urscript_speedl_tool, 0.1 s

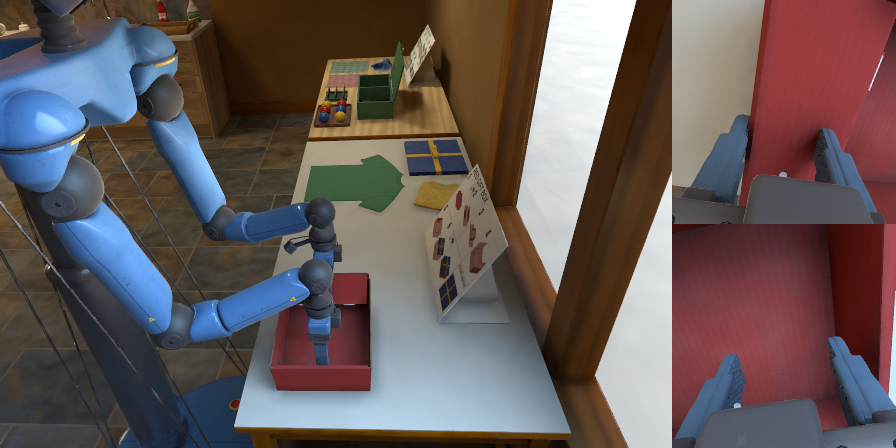R -85 891 784, 0 100 0, -5 0 -100, 70. L -77 861 986, 1 100 0, -5 0 -100, 55. Base. Camera 974, -3 56 83, 100 6 0

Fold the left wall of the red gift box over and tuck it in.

speedl(in_tool([-0.001, -0.001, -0.116, 0.00, 0.00, 0.00]), a=5) # right
rq_move(67) # right
speedl(in_tool([-0.001, 0.084, -0.019, 0.00, 0.00, 0.00]), a=5) # left
rq_move(91) # left
set_base([0.000, 0.000, 0.00])
